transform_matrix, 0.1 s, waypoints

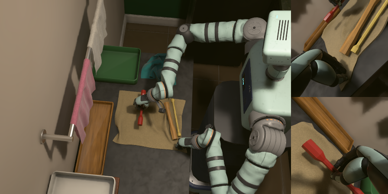R 499 0 68, 0 0 -100, 100 -1 0, 7, tips 12 29 104, 18 49 105, 3 49 105. L 288 156 15, 0 0 -100, -100 3 0, 1, tips 13 -32 104, 18 -46 105, 3 -46 105. Base. Camera 439 671 1471, 3 -46 -89, -100 -9 2
right matrix: 0.006 1.000 -0.002 0.499 1.000 -0.006 0.000 0.000 0.000 -0.002 -1.000 0.068; gripper: 0.007; thumb: 0.012 0.029 0.104; index: 0.018 0.049 0.105; middle: 0.003 0.049 0.105
left matrix: -0.032 -0.999 0.005 0.288 -0.999 0.032 0.003 0.156 -0.003 -0.004 -1.000 0.015; gripper: 0.001; thumb: 0.013 -0.032 0.104; index: 0.018 -0.046 0.105; middle: 0.003 -0.046 0.105
base: 0.000 0.000 0.000

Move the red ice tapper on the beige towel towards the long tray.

right matrix: -0.006 1.000 -0.001 0.513 1.000 0.006 0.008 0.016 0.008 -0.001 -1.000 0.053; gripper: 0.000; thumb: 0.013 0.036 0.102; index: 0.017 0.044 0.104; middle: 0.003 0.046 0.103
left matrix: -0.043 -0.999 0.001 0.297 -0.999 0.043 0.003 0.162 -0.003 0.000 -1.000 0.035; gripper: 0.033; thumb: 0.013 -0.016 0.104; index: 0.018 -0.063 0.105; middle: 0.003 -0.062 0.105
